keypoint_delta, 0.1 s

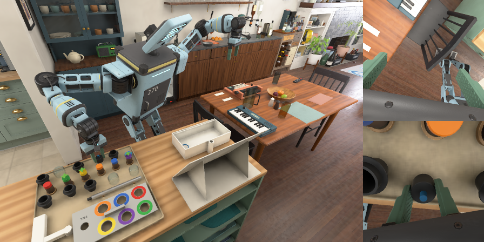R -429 727 669, 0 100 0, -65 0 -76, 35. L 365 368 1306, 0 100 0, -59 0 -81, 110. Base. Camera 756, 1 58 81, 100 -1 0

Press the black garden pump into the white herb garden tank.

R500491500478500474523500526 L500500500 B500500500
